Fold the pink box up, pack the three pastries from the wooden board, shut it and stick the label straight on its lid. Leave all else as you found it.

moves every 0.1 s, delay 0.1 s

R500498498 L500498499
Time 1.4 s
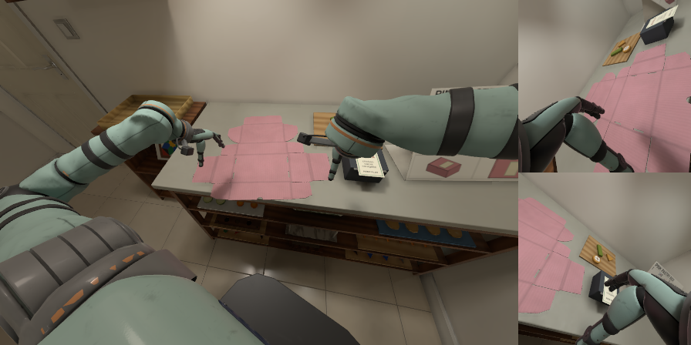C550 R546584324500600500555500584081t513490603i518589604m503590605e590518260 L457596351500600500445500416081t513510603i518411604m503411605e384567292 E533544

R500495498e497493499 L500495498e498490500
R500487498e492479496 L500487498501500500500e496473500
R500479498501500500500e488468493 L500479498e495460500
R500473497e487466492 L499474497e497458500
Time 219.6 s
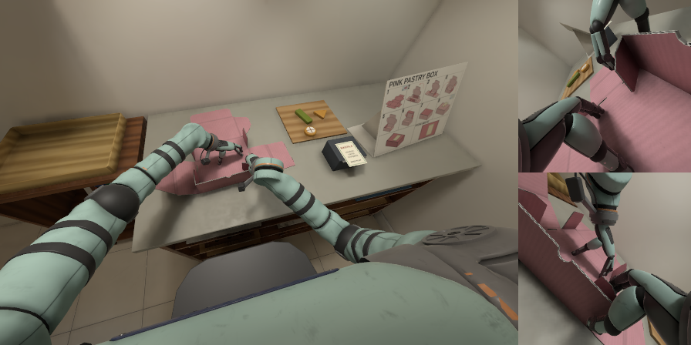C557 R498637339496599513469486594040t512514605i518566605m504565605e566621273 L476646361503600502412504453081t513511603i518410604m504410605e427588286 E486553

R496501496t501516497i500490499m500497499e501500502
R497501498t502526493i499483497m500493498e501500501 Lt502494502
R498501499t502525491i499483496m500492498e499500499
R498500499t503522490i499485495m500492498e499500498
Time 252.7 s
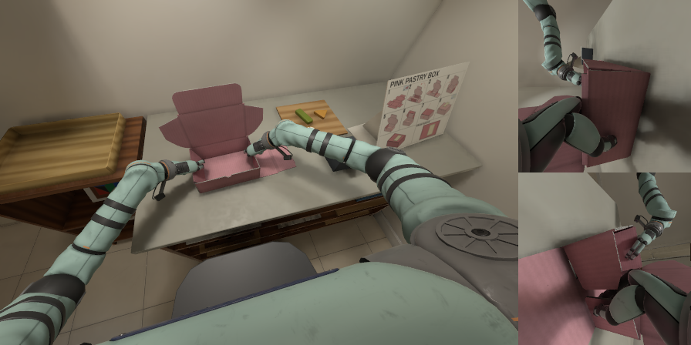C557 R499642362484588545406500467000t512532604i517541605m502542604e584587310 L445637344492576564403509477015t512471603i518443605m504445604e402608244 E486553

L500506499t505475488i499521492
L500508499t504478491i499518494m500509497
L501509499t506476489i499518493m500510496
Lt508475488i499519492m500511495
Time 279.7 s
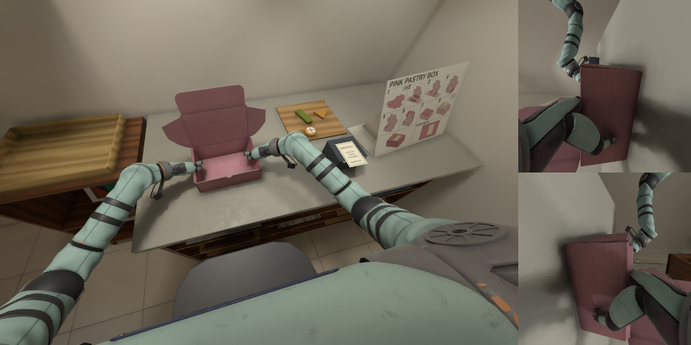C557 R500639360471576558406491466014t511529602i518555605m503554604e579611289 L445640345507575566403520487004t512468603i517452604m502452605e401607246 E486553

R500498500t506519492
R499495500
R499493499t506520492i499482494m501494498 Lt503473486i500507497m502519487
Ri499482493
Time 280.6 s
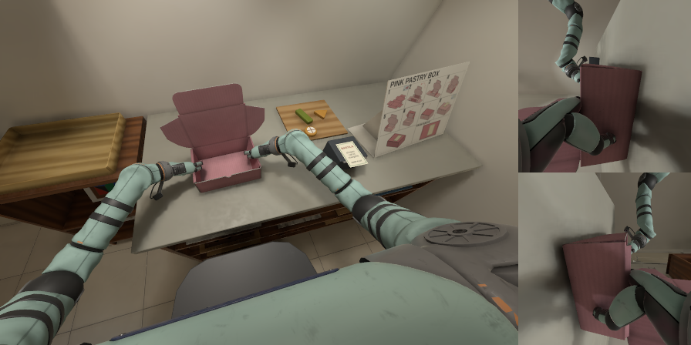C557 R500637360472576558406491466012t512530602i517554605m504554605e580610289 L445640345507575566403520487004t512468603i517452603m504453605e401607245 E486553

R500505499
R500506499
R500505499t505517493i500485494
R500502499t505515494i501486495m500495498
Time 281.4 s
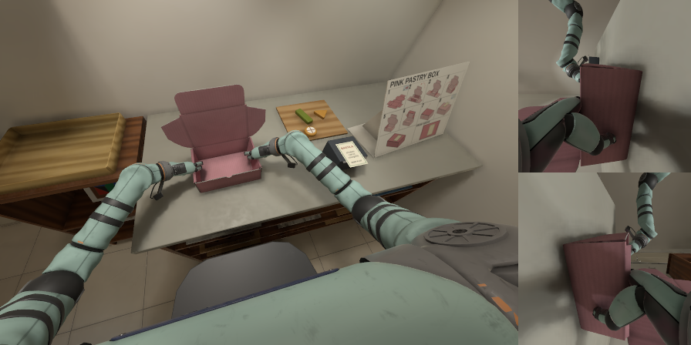C557 R500638360472576558406491466011t512530602i517554605m504553604e580610289 L445640345507575566403520487004t512469603i517452603m504453605e401607245 E486553

Rt507529484m500489495
Rt507531482i501475488m500489495
Rt507528485i499477490m500490496
Rt506522490i499482493m500493497
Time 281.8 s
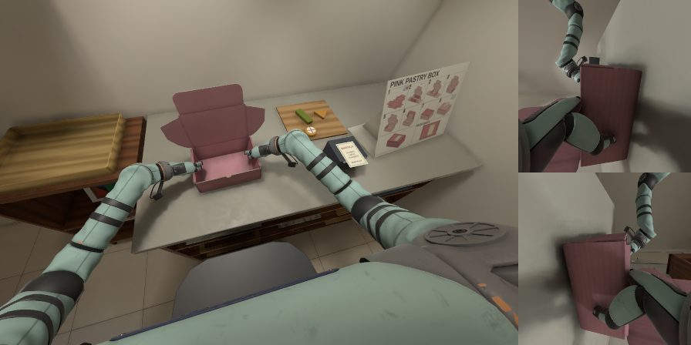C557 R501637360472576558406491466009t513531602i518553605m503552604e579610288 L445640345507575566403520487004t512469603i517452603m504453605e401607245 E486553

Rt506521490
hold
Rt506525487i499480491m501492496
Rt506528485i500477490m501491496
Rt507531482i502475488m501489495
hold
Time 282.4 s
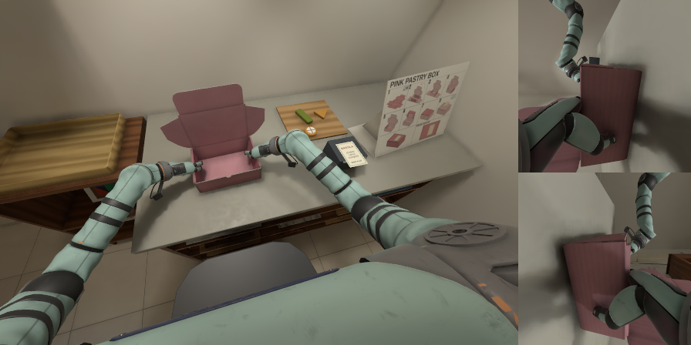C557 R501637360471576558407491466009t513531602i513552605m503552604e580610288 L445640345507575566403520487004t512469603i517452603m504453605e401607245 E486553

hold
Ri501477489
R499499499
R499502499 Lt504473486i500507498
R499505499
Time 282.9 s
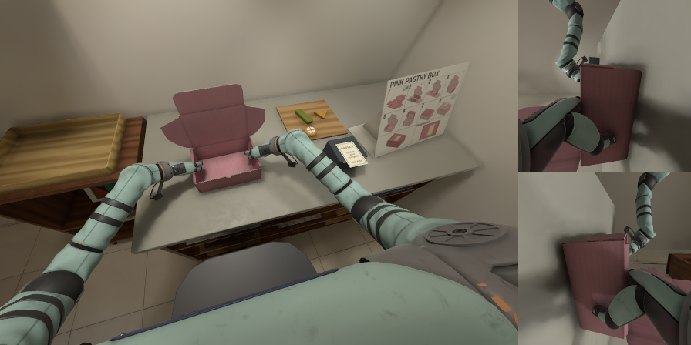C557 R501637360471576558407491466008t514531602i517552605m504551604e579610288 L445640345507575566403520487004t512469603i517452603m504453605e401607245 E486553

R499506498
R499506498t503524489i499483493m500493497
R499504499t502508497i500495498m500498499
R499500499t500502501i499498500m499501501
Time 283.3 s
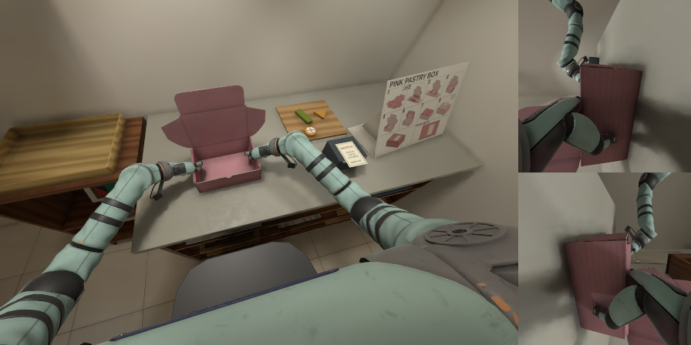C557 R500639360471576558406490466006t513531602i519550605m504550604e579611288 L445640345507575566403520487004t512469603i518452604m504453605e401607245 E486553

R499497499t502517495i498489496m500496499
R499495499t504530485i498479490m500491496
R499495499t505535479i498476487m500489494
Ri498476488m500488495
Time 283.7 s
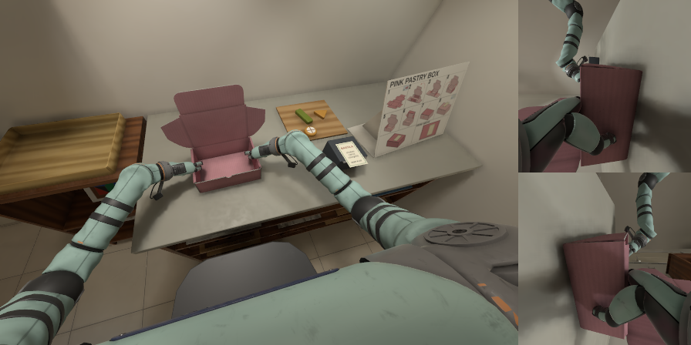C557 R501638360471576558406491466006t513531603i518549605m504550604e579610288 L445640345507575566403520487004t512469603i518452604m504453605e401607245 E486553

Rt506533480i499477488
Rm501489495
hold
hold
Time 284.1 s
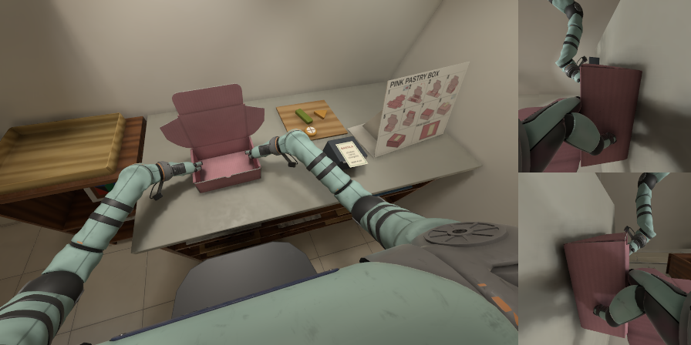C557 R501637360472576558406491466003t512533603i517548605m504549604e580610289 L445640345507575566403520487004t513469603i518452604m504453605e401607245 E486553

hold
R499499499499497503500t505528485i500482491m500492495
R500500499498495506500t504524488i500485493m500493496
R500503499498494507500t504521491i501487495m499495497
R500504499499494507500t503518492i500489495
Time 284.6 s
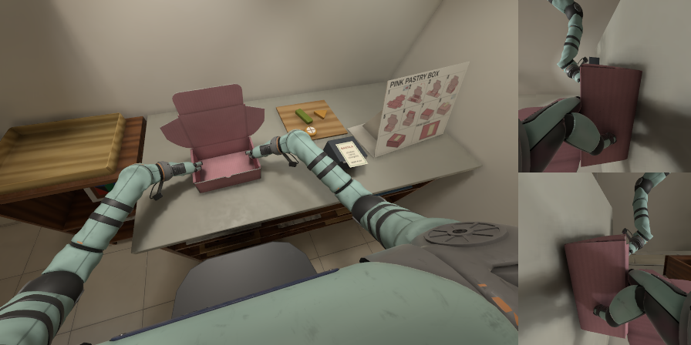C557 R501638360467576556408487463004t512532603i517548605m504549604e580610289 L445640345507575566403520487004t513469603i518452604m504453605e401607245 E486553

R500505499500496505500t502517493i498490496m500496498
R499508499t502516494i498491496
R500510499t503516495i499492497m500497499
R500512500t502514495i499491497
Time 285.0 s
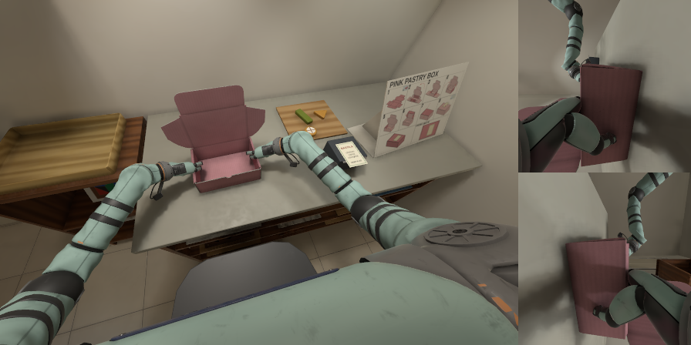C557 R501639361460574553411481459005t512531603i518548605m504549604e579610290 L445640345507575566403520487004t513469603i518452604m504453605e401607245 E486553

R500513500i500492497
R500514500
R500515500t503513496
Rt503510497i499494498m501498499
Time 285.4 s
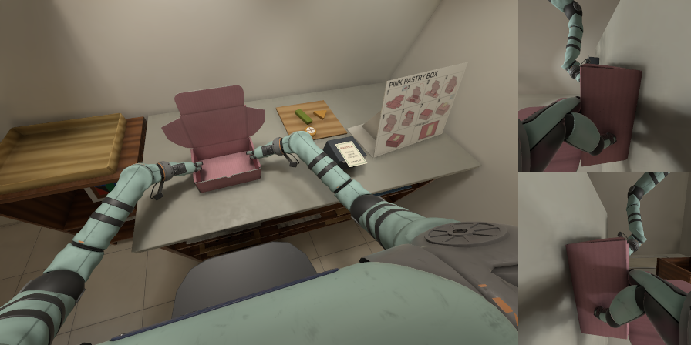C557 R501639361460575552410480460004t510531603i518548605m503549605e579610291 L445640346506575566403520487004t513469603i518452604m504453605e401607246 E486553

Rt502503499i500498499m500499499
Rt501500500i500501500m500501500
Rt501499500
R500512501503498501500t501499500i500502500m500502500
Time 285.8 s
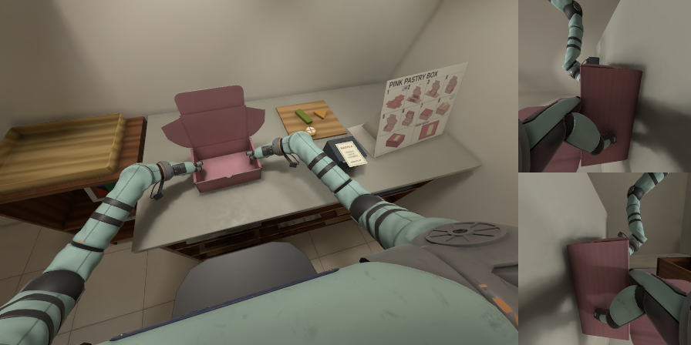C557 R500640361460576551411480460007t509529603i518548605m503549604e579610291 L445640346506575566403520487004t513469603i518452604m504453605e401607246 E486553

Ri500502500m500503500
Ri500502500
Rt502501499i500502500
hold
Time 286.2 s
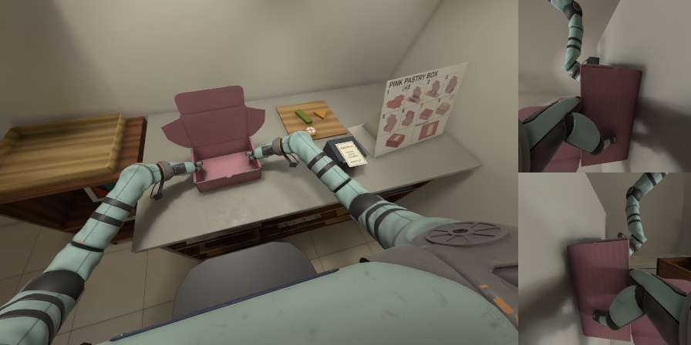C557 R500640361459576550411479460012t509527604i518551605m503552604e578610291 L445640346506575566403520487004t513469603i518452604m504453605e401607246 E486553

R501512501
R501513501t502502500
hold
Rt503500500
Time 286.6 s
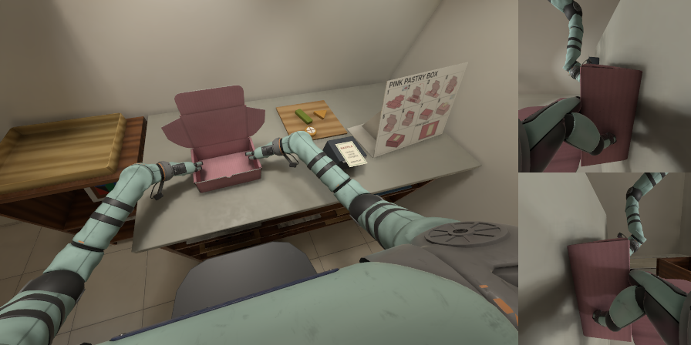C557 R500641361459576550411479460013t510527603i518552605m503552604e578610291 L445640346506575566403520487004t513469603i518452604m504453605e402607246 E486553

Rt503505499i500497499m500499500 Lt505473486
Rt503508498i500495498m500498499
hold
Ri500497500
R501511501 Lt503479490i500505498m500514491
R501503500t502508498i500498500m500499500 L500499500501502500500t501492498i500502500m500505498
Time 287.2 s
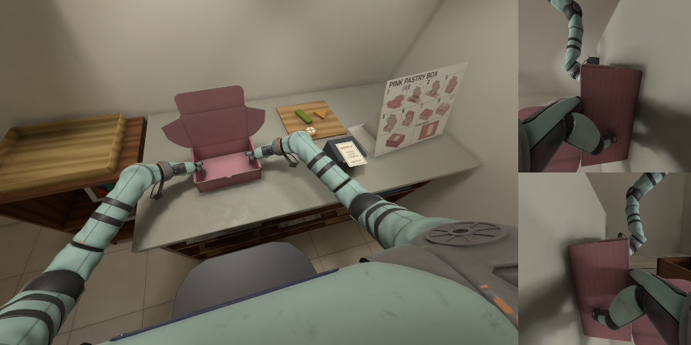C557 R500641361459576550411479460009t512528603i518548603m503551604e578610291 L445640346506575566403520487004t513469603i518452604m504453605e402607246 E486553

R501494499t501506498 L500496499501503500500t500501500i500499500m500499500
R501491499t500502499i500500499 L500495499t500501500i500499500m500499500
R500491498t499500500m500501500 L500494499t500499499i500500499m500500499
R501494497t499499500i500501500m500502500 L500495497t500499500i500500499
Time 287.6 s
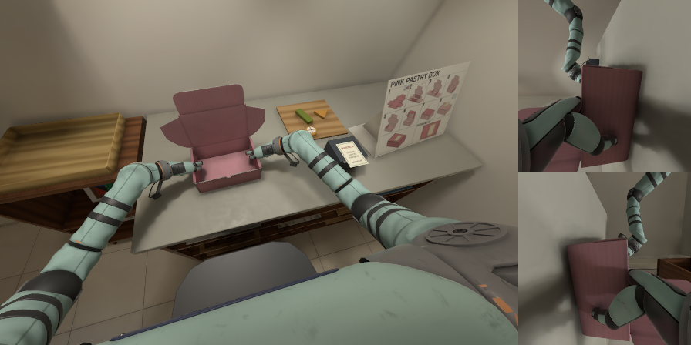C558 R501639359460576552411480459009t513528603i518548604m503550604e580610289 L445639344508575566403519489008t513471604i518450604m504451605e401606244 E486553

Rt499499500i500501500m500503500 Lt500502499i500496500m500497499
Rt500498500i500502500m500503500 L500498499t500511500i500488501m500488500
Rt500494500i500507500m500506500 Lt500514500i500484501m499485500
Rt500492500i500510501m500507501 Lt500510501i500490501m499491501
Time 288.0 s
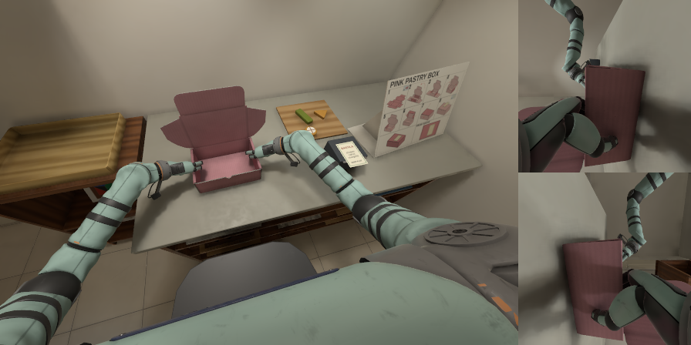C557 R501637359459574553411480458012t512527603i518550604m503552604e580610289 L445638344508574567402520490012t513473603i518448604m504449604e400606245 E486553

Rt500493500i500509501m500507501 Lt500503501i500498501
Rt501496501m500504501 Li500503500m500501500
Rt501498501i500503501m500502501 Li500503500m500501500
R500499499m500501501
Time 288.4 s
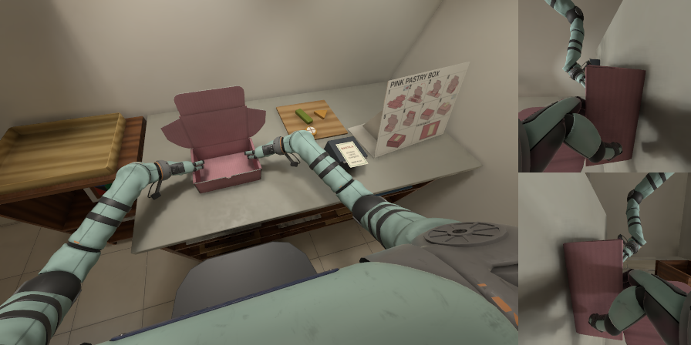C557 R501637359458574553411480458029t512518604i518560605m503560604e580610289 L445638344508574567403520490033t513483604i518437605m503438605e400606244 E486553

R500496498t500497500i500503500m500503500 L501497498t500502500i500498500m500498500
R502481493 L502483494
R504466488 L503469489t500503500i500497500m500498500
R505460486500501500500t500497500i500503500m500503500 L504463487t500503500i500498500m500498500
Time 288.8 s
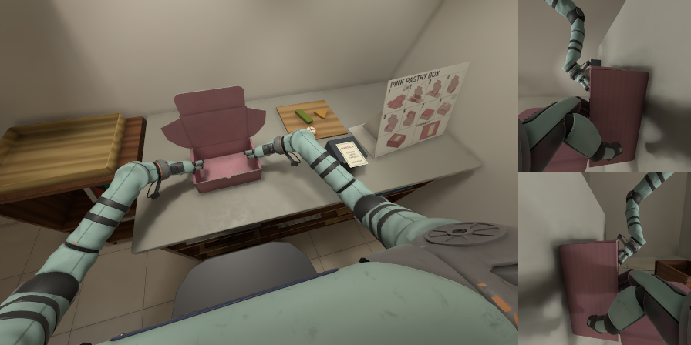C557 R501634358458574553411480458035t512516604i518563605m503563605e582609288 L445635343508574566403520490035t513484605i518437605m503437605e399605244 E486553

R506462487500502501500 L504464487i500498500m500498500
R510470491498506502500t500497500i500503500m500503500 L503469489t500502500i500498500m500497500
R515480497496511504500 L503476492m500498500
R520488502496517506500e509507483 L502486496
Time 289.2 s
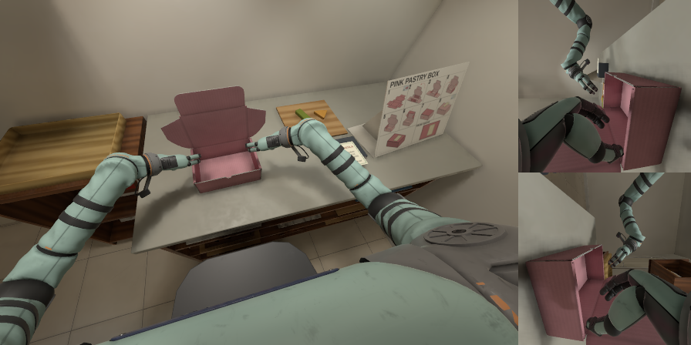C557 R504619353461574554409479463040t512513604i518566605m503566605e590606289 L446620338508574567403520489040t513487605i518435605m503434605e392600242 E486553

R523495505495521506500t500498500i500501500m500501500e506511477
R525498506494522506500e503511477
R525497506494522507500i500501500
R525497506495523507500
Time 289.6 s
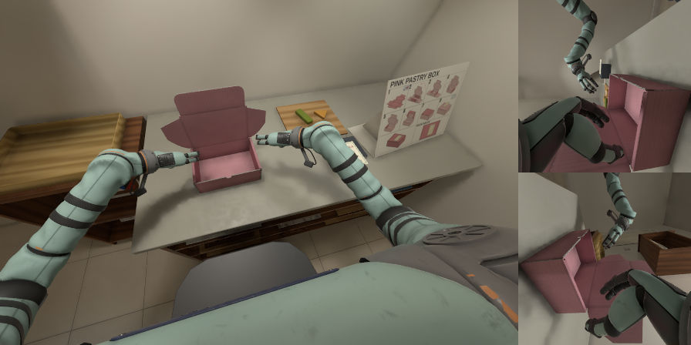C557 R514616355471576558405469493044t512511604i518567605m503567605e593609280 L447616337508574567402520490041t513487605i518434605m503433605e391599243 E486553

R525498506495523506500i500501500m500501500
R525498506495523506500
R525497506495523506500t501499500i500501500e483515481
R525497506494523506500e479514484
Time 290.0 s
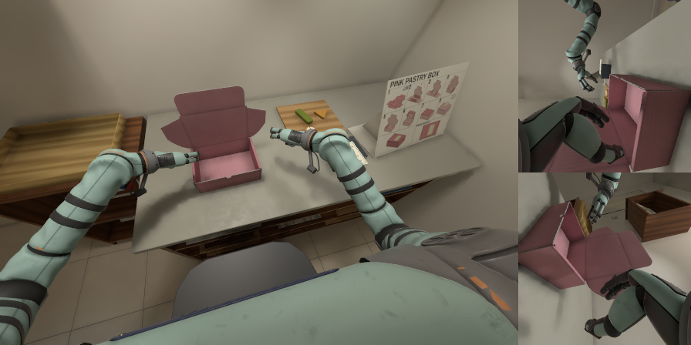C557 R526615358483579559413460528045t512511604i518568605m503568605e591614270 L447617337508574566403520490041t513487605i518434605m503433605e391599243 E486553

R525498507494523506500t500499500i500501500m500501500e477512487
R525497507495523506500t500499500e475511490
R525497507495523506500t500499500i500501500m500501500e474510493
R525497507494523506500e473508497
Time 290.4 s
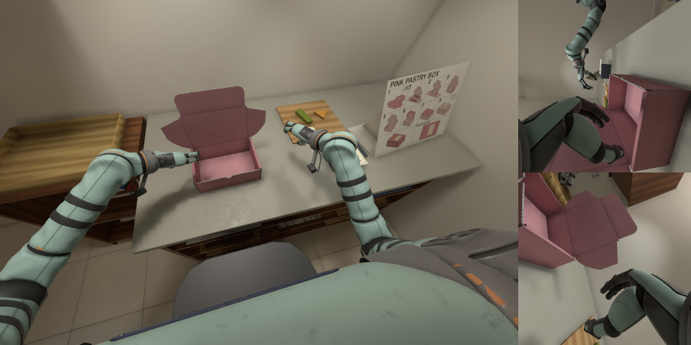C557 R536614361494582556430456556047t513510604i518569605m503569605e582620264 L447617337508574566403520490041t513487605i518434605m503433605e391599243 E486553

R525498507494522505500t500499500i500501500m500501500e478505501
R525498507494523505500e485502505
R525497507494523506500t500499500i500501500m500501500e492499508
R525497507494523506500t500499500e498497511
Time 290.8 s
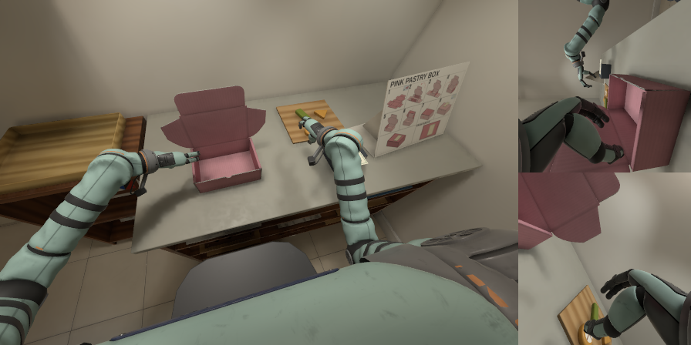C557 R550614365505588548462458582049t513509604i518570605m503570605e574622265 L447617337508574566403520490041t513487605i518434605m503433605e391599243 E486553

R525497507494523506500t500499500m500501500e495498514
R525497508494523506500t500499500e495497516
R525497508494522505500t500499500i500501500m500501500e493496518
R526496507494522505500e495494519
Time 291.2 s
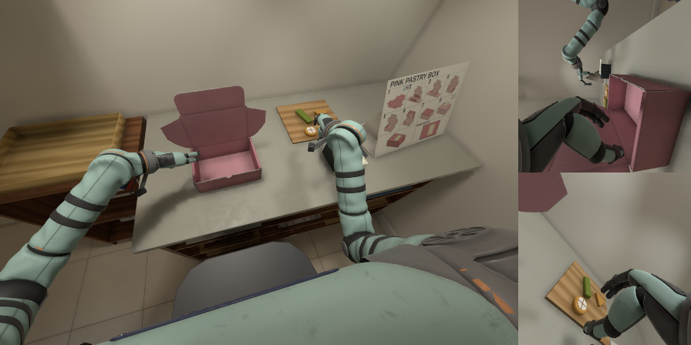C557 R561613368510593537497464593050t513508604i518570605m503571605e572620270 L447617337508574566403520490041t513487605i518434605m503433605e391599243 E486553

R525496507494523506500t500499500i500501500m500501500e493494521
R526496508494523506500e490492523
R526497508494522506500t500499500i500501500m500501500e493491524
R526497508494522505500t500499500e492489524
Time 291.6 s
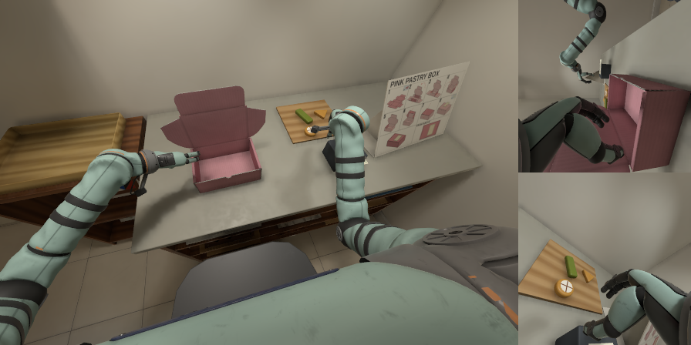C557 R573612371512596524533474591052t513507604i518571605m503571605e569618279 L447617337508574566403520490041t513487605i518434605m503433605e391599243 E486553

R526497508494523505500t500499500i500501500m500501500e487488526
R526496508494523506500t500499500
R525497507494522506500t500499500i500501500m500501500
R525497507494522506500t500499500
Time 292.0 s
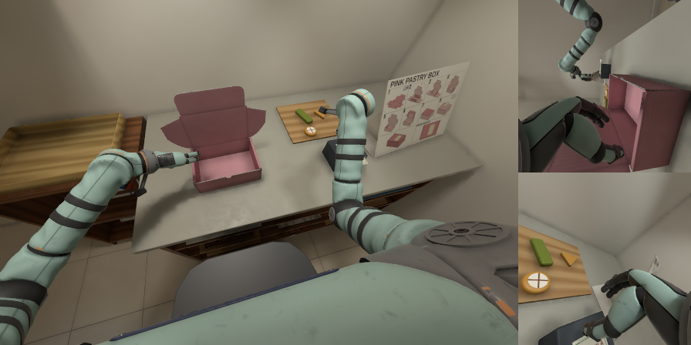C557 R585612374508599511564486575053t513506604i518572605m503572605e565613289 L447617337508574566403520490041t513487605i518434605m503433605e391599242 E486553

R524496507494521505500t500499500
R520496506495517504500
R515497504497512503500
R507498501498506501500
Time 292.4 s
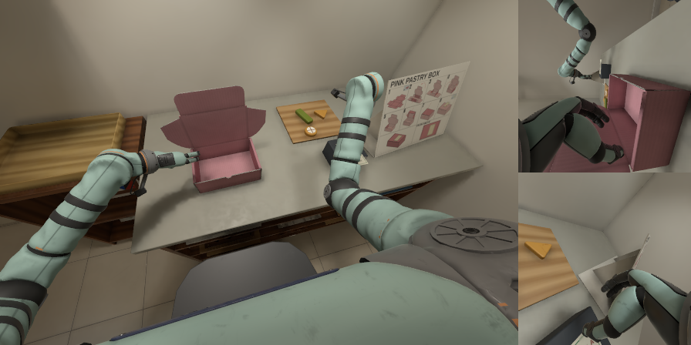C557 R594611376502600502584497555055t513506604i518573605m503573605e561605300 L447617337508574566403520490041t513487605i518434605m503433605e391599242 E486553

hold
R500498499
hold
hold
hold
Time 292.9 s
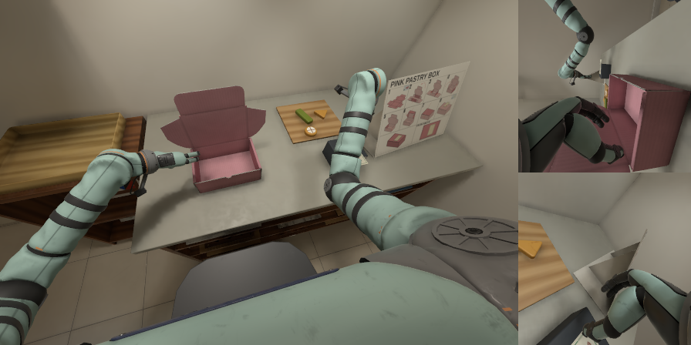C557 R597611377500600499588500548055t513506604i518573605m503573605e561603302 L447617337508574566403520490041t513487605i518434605m503433605e391599242 E486553

L500498498
R501499500 L500498497
L500498497
hold
hold
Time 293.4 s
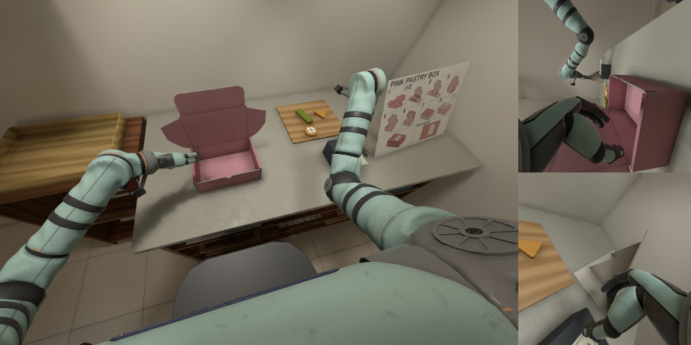C557 R597611377500600499588500548055t513506604i518573605m503573605e562603302 L447616336508574566403520490041t513487605i518434605m503433605e391599242 E486553

hold
B499497507
B497491521
B496483535
B494477548
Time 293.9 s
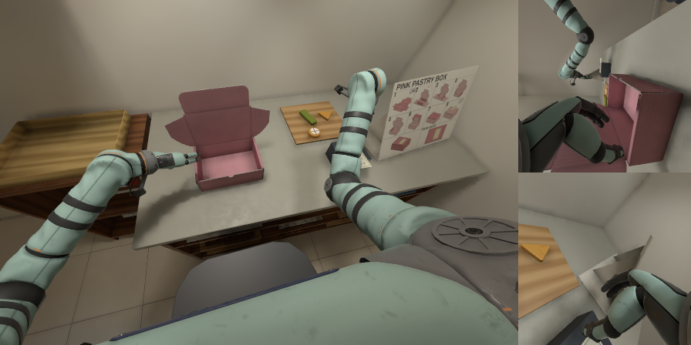C557 R598611377501600499588500548055t513506604i518573605m503573605e563603301 L447616336508574566403520490041t513487605i518434605m503433605e391599243 E486553

B493472558
B493468565
B492467569
B492467569
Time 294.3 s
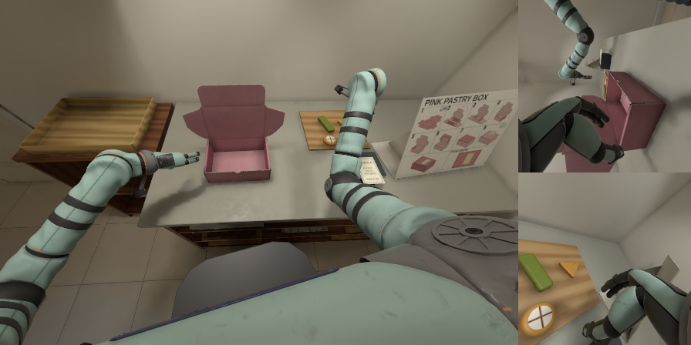C557 R597611378500600500588500548055t513506604i518573605m503573605e562603301 L447616337508574567403520490041t513487605i518434605m503433605e389599245 E486553

B493469565
B494473558
B494478547
B496484534
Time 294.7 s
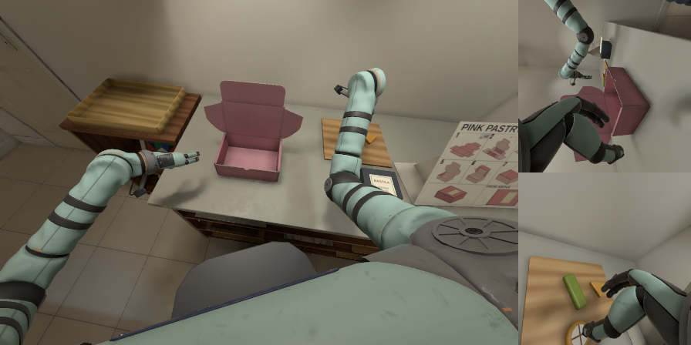C557 R597612378500600499588500548055t513506604i518573605m503573605e561603302 L446616337508574566402520490041t513487605i518434605m503433605e389599244 E486553

B498491519
hold
hold
hold
